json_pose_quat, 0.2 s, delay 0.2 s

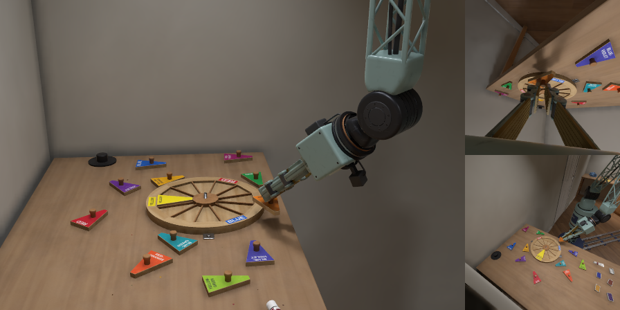R 530 385 91, 74 -9 -66, 11 99 -1, 13. Base. Camera -56 1311 577, 56 -75 -35, -80 -60 0
{"arm": {"position": [0.530, 0.385, 0.091], "rotation": [0.408, 0.049, 0.911, -0.026], "gripper": 0.013}, "base": [0.000, 0.000, 0.000]}

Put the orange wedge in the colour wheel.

{"arm": {"position": [0.629, 0.379, 0.097], "rotation": [0.427, -0.012, 0.904, -0.003], "gripper": 0.000}}
